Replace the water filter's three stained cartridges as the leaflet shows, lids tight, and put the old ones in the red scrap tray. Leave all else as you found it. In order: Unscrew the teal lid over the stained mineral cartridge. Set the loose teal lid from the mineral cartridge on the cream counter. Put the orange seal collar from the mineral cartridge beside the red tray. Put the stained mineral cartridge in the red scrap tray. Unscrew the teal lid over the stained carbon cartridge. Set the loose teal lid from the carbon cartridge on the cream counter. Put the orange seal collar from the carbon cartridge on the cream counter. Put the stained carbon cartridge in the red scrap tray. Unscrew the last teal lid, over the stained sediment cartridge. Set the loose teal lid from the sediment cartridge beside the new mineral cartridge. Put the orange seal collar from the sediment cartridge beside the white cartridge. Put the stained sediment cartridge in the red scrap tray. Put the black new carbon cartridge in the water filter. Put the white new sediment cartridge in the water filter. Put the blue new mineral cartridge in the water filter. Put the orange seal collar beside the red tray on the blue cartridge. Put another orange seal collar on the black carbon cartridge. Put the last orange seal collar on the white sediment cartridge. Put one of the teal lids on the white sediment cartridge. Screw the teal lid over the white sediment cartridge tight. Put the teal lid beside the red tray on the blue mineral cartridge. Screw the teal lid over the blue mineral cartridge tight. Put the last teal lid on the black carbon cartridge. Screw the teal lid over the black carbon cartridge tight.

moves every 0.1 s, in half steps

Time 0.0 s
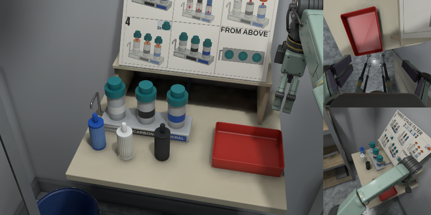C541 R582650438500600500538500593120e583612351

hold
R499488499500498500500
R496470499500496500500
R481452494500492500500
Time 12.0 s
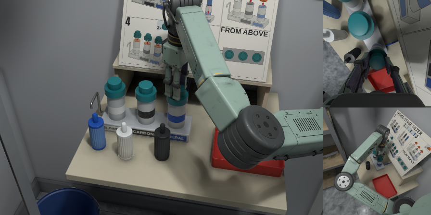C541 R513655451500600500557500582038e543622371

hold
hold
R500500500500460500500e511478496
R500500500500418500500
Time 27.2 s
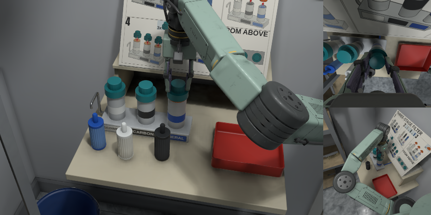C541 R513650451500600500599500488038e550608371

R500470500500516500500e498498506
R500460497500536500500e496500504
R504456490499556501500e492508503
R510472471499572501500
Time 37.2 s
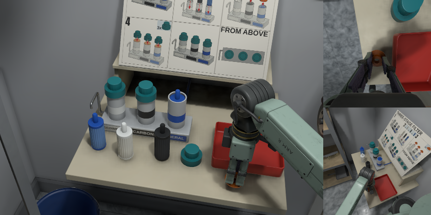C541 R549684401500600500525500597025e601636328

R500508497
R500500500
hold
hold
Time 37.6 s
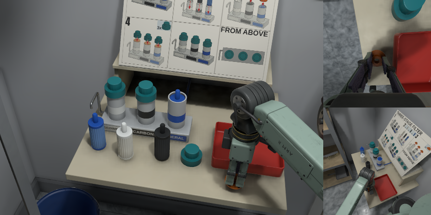C541 R549685401500600500525500597025e601637328

hold
R500512500
R500522500
R500522500
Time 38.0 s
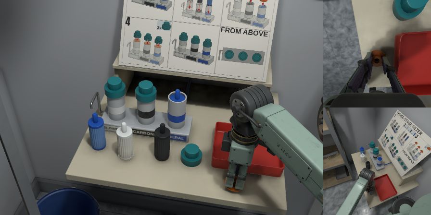C541 R549688401500600500525500597025e601638328

R500518500
R500512500
R500508500500500500516
hold
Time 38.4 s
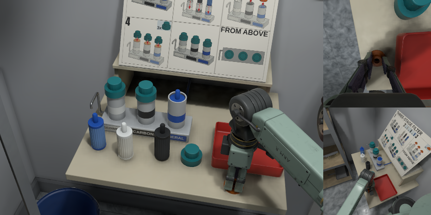C541 R549690401500600500525500597026e601640327

hold
hold
hold
hold
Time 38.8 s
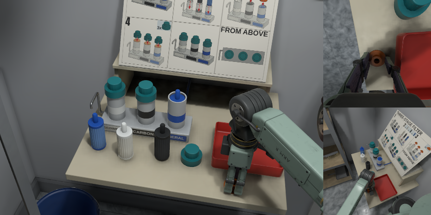C541 R549690401500600500525500597041e601640327

hold
hold
R500478500
R497454503500500500488
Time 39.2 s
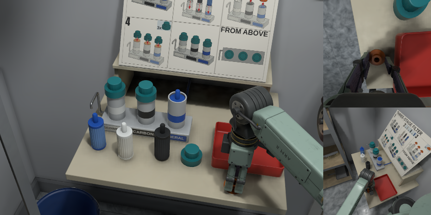C541 R549687401500600500525500597041e601639327

R490428515
R479414530e460438521
R467412546
R457422561
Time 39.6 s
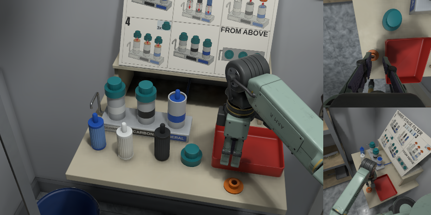C541 R544670408500600500525500597029e593627332

R448436571
R444446576
R443452580e407464562
R440456586e401480567
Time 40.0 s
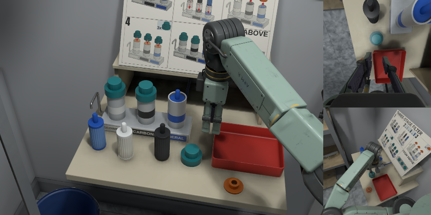C541 R533658424501600500525500597029e574617343

R440462586
R439466585
R439468585
R440470583
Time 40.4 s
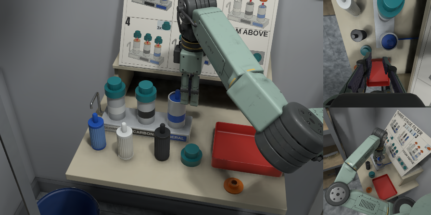C541 R520651442501600500525500597029e557611360

R450476568e448494568
R463484550e455512551
R479492527e472516526
hold
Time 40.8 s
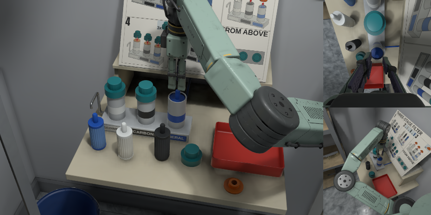C541 R513648451501600500525500597029e547612372

R500500500
hold
hold
hold
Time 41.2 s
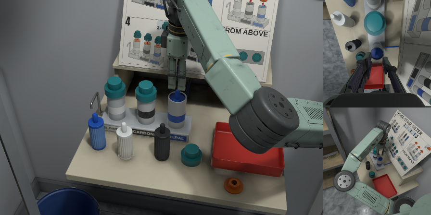C541 R513648451500600500525500597029e547612372

R500502500
R500508500
R500528500
R500544500
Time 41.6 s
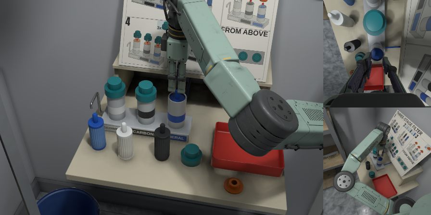C541 R513650451500600500525500597029e547613371

R499542499
R499528499
R500516500
R500510500
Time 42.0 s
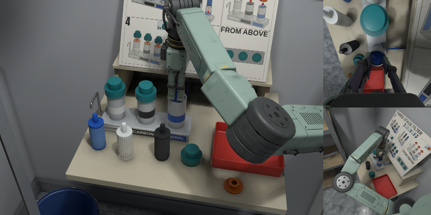C541 R513657451500600500525500597029e546616370

R500504500
hold
R500500500500500500480
hold
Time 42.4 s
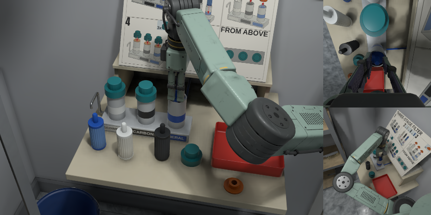C541 R513657451500600500525500597025e546616370

hold
hold
hold
hold
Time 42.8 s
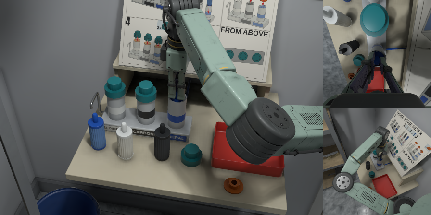C541 R513657451500600500525500597012e546617370

hold
hold
R500494500
R501486501
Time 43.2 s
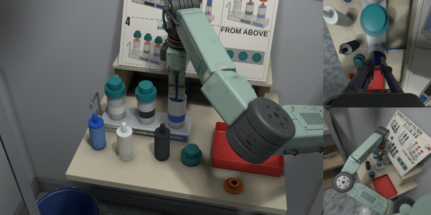C541 R513657451500600500525500597012e546616370

R501476501
R500470500
R500458500
R500446500
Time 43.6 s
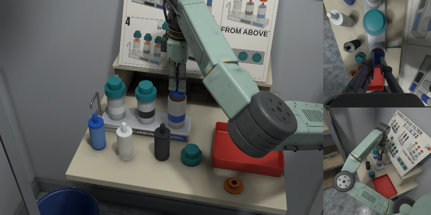C541 R513649451500600500525500597012e546614371

R500436500
R500430500
R500428500e513464519
R503430500
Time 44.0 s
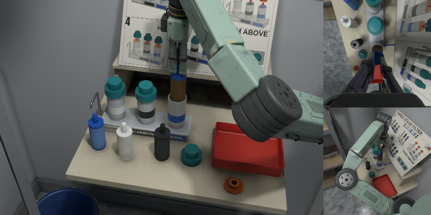C541 R513634451500600500525500597012e548607374

R518442492
R536460484
R559490472
R579512465
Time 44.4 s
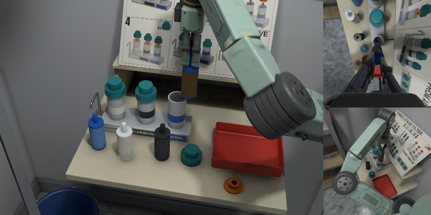C541 R521628448500600500525500597012e553604372

R585530461e539512438
R588538461e542516438
R587542462e539522441
R584546462e536528444
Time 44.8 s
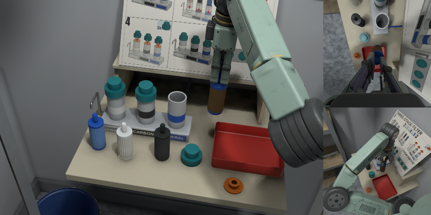C541 R541636439499600500525500597012e561607359

R583548464e536530447
R581552465e537532450
R573552469e534532455
R565554472e530532460
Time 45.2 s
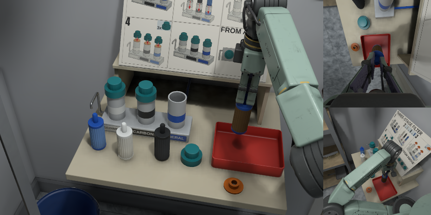C541 R555646433499600500525500597012e569614348

R543548482
R519540490
R504522498
R501508501
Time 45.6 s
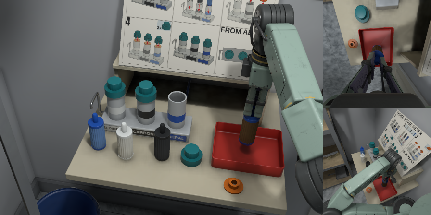C541 R561654430500600500525500597012e571618344

hold
hold
hold
R500508500
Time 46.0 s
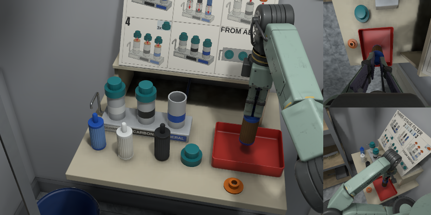C541 R561654430500600500525500597012e571618344

R500516500
R499522499
R499524499
R500530500
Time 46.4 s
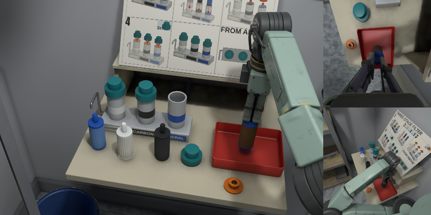C541 R561659430500600500525500597012e571621344

R501534501e502510494
R500528500
R501518499
R500510500
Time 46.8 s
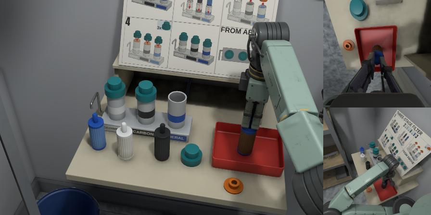C541 R561665430500600500525500597012e571623343

R500508500500500500517
hold
hold
hold
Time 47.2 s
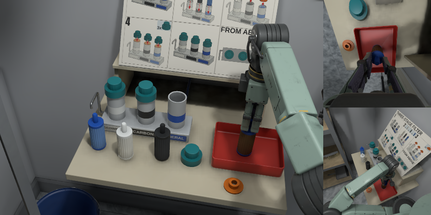C541 R561665430500600500525500597027e571623342

hold
hold
hold
hold
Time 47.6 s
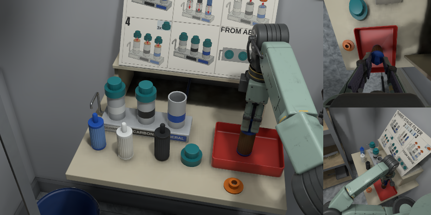C541 R561665430500600500525500597029e571623342

R500480500500500500526
R497460500
R483446507500502500500
R467444513500504500500e486470522
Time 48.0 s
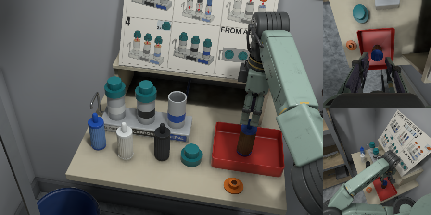C541 R559657431500600500526500597049e570621344

R440450522500504500500e474470533
R418462529500504500500e459478541
R406476534500506500500e452486545
R403484534499506501500e452490545
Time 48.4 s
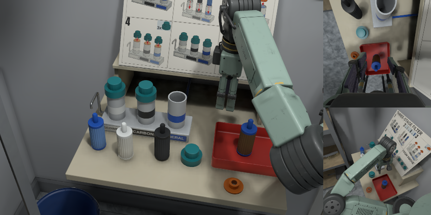C541 R542649437501600500530500595055e562616352

R403488534500506503500e452492548
R402490536500506503500e453494550
R402494536500506503500e454498552
R400494537500506503500e454502555
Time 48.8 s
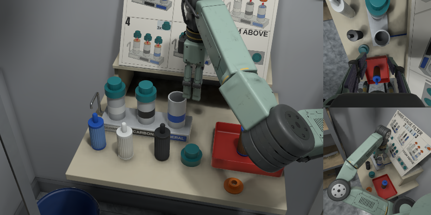C541 R521647445501600500534500594055e552615363

R402496536500506503500e458500556
R403498534500506503500
R402498536500506503500
R407498533500506503500
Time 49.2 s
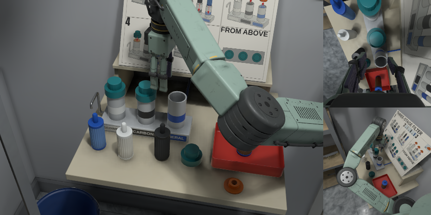C541 R501646452501600500538500593055e543615376

R425500527500504503500
R445500520500504503500
R469500510
hold
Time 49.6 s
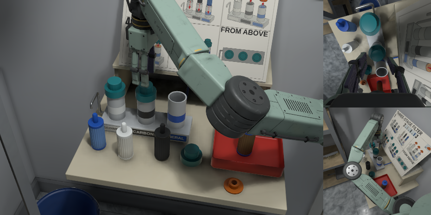C541 R491646455501600500540500592055e538616385

R497502500
hold
hold
hold
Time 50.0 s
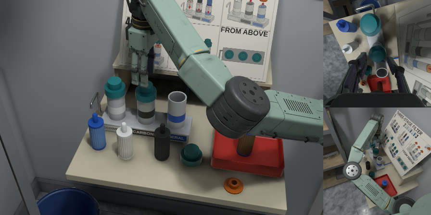C541 R491646455500600500540500592055e538616385

R500510500
R500522500
R500528500
R500530500
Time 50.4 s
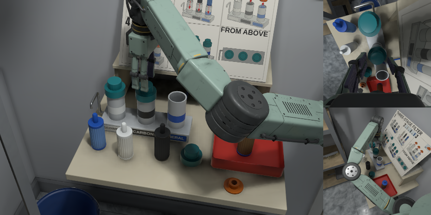C541 R491650455500600500540500592055e538618384

R500528500
R500524500
R500516500
R500510500
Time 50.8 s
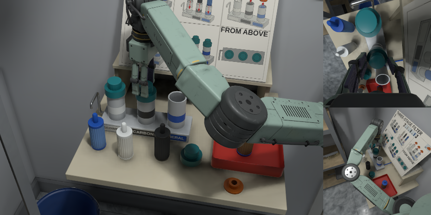C541 R491655455500600500540500592055e537620383

hold
hold
R500500500500500500460
R500500500500500500460
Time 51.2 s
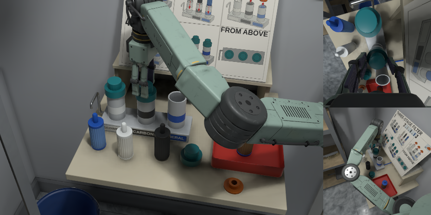C541 R491655455500600500540500592053e537620383

R500500500500500500460
R501500501500500500460
R501500501500500500460
R500500500500500500490
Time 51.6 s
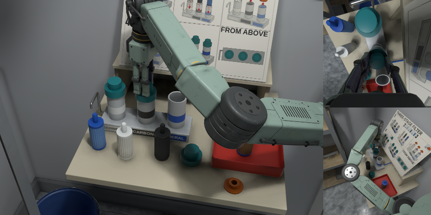C541 R491655455500600500540500592038e537620383

R500500500500500500490
R500500500500500500490
hold
hold
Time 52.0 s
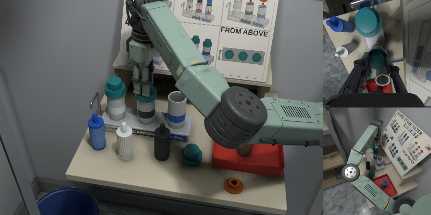C541 R491655455500600500540500592038e537620383

hold
hold
R500500500500460500500
R500500500500418500500
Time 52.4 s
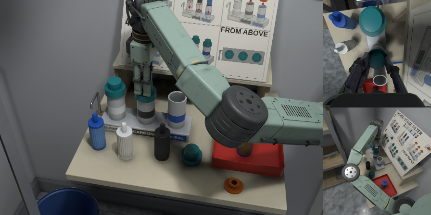C541 R491655455500600500530500595038e537620382

R500500500500396500500e514470499
R500500500500388500500
R500500500500384500500
R500500500500386500500e508484499
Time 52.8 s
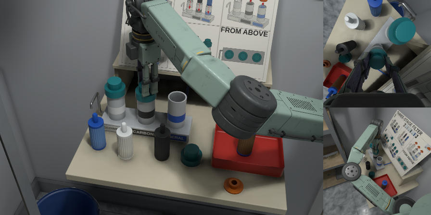C541 R491655455500600500453500588038e540614383

R501500501501384501500e504494498
R501500501501386501500e503494500
R500500503500386500500e500502500
R500500503500384500500e499502499
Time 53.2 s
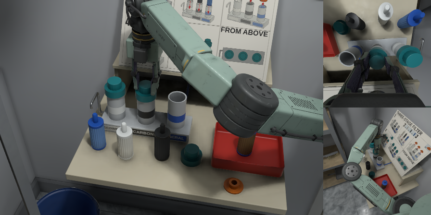C541 R491655455500600500401500514038e541613383

R499500501500384500500e497508497
R499500501500386500500
R499500501499388501500e500502500
R499500501499386501500
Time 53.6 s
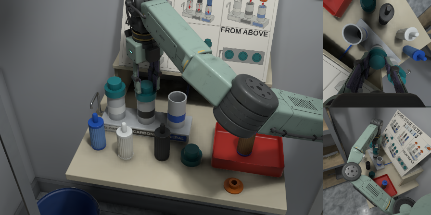C541 R491655455501600500417501444038e541613382

R499500501499386501500e500500500
R499500501499386501500e500502500
R499500501499386501500e497506500
R499500501499386501500e499502501
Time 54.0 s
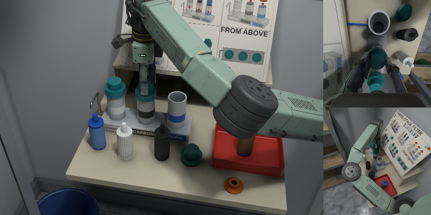C541 R491655455500600501497501400038e541613382

R499500501499386501500e501494501
R499500501499386501500e500498503
R499500501497386500500
R499500501499386499500e497502503
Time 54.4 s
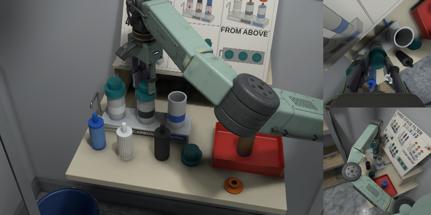C541 R491655455500600500572500431038e541612382

R499500501500390500500
R499500501500404500510e504490504
R500500500500440500509
hold
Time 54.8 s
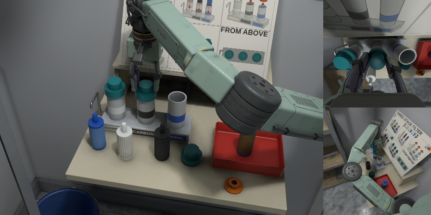C541 R491655456500600500598500480047e542611383

R499496499499502499500
R500494500500518500500
R500498500500550500500
R500500500500582500500
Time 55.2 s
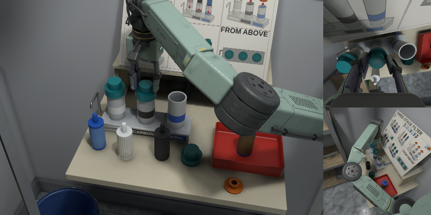C541 R491654455500600500590500457047e541612383

R500500500500600500500
R500500500500610500500
R500500500500614500500
R500500500500616500500
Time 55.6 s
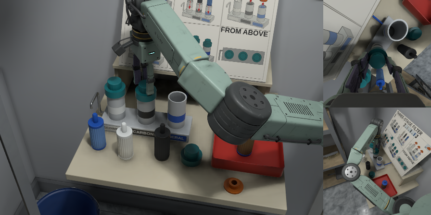C541 R491654456500600500541500409047e539617383

R500500500500614500500
R500500500500614500500
R500500500499612501500e496506502
R500500500500614500500
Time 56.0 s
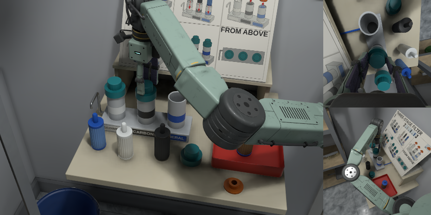C541 R491654455500600500451500413047e537621383

R500500500500610500500e496508502
R500502500500612500500e503494500
R500500500500612500500
R500498500500614500500e500502500
